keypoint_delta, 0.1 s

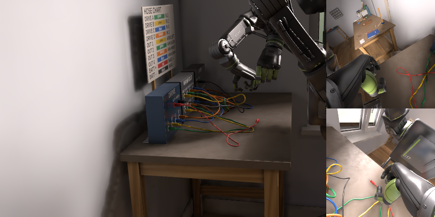R 310 370 1557, 1 98 21, 100 0 -5, 13, tips 17 27 106, 18 67 108, 7 44 74, -10 40 66, -22 39 59. L 312 298 1345, -21 97 9, 38 -1 93, 13, tips 18 -27 107, 17 -67 107, 6 -43 74, -10 -40 66, -21 -39 60. Base. Camera 504, -2 26 97, 100 7 0

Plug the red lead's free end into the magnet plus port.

R510526488514500502504500493t500500500i500500500m500500499r500500500l500500500 L499490491493499492500499499t500500500i500500500m500500499r500500499l500500500 B500500500
